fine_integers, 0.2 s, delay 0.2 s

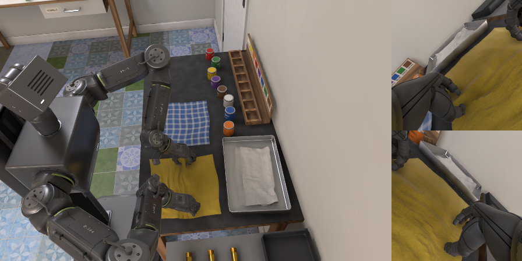R 425 -118 12, 1 0 -100, 100 5 1, 43, tips 12 12 104, 18 60 105, 3 75 105, -11 64 103, -23 67 92. L 418 71 12, 1 0 -100, -100 -5 -1, 29, tips 13 -26 102, 17 -58 104, 3 -78 105, -11 -66 103, -24 -66 92. Base. Camera 501 -534 998, -2 62 -79, 100 -3 -5
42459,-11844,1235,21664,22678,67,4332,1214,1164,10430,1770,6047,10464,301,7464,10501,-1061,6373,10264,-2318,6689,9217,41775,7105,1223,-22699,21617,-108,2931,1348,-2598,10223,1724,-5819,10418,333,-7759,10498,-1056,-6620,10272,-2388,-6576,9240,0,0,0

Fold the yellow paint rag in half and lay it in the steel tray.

42541,-11886,859,21679,22691,35,0,1683,5572,8926,1699,3519,9668,358,5170,10077,-1060,5454,10222,-2317,5620,9211,41734,7101,855,-22730,21662,-24,0,1719,-5563,8955,1666,-3531,9662,325,-5254,10161,-1055,-5620,10201,-2321,-5755,9175,-4,26,1
